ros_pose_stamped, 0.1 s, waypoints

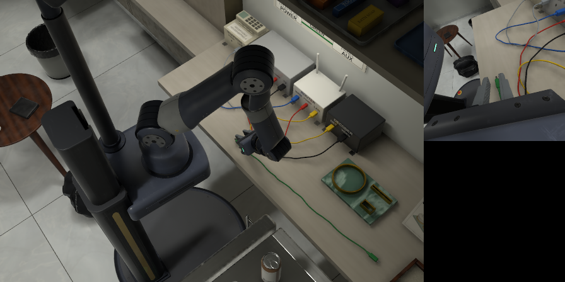R 319 -39 76, -3 78 -63, 100 4 0, 21. Camera -165 -816 1418, 24 51 -83, 84 -54 -9
pose: {position: {x: 0.3187, y: -0.0391, z: 0.0762}, orientation: {x: -0.626, y: -0.650, z: -0.300, w: 0.309}}
gripper: {position: 0.0206}

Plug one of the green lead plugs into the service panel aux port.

pose: {position: {x: 0.3160, y: -0.0353, z: 0.0628}, orientation: {x: -0.626, y: -0.650, z: -0.299, w: 0.309}}
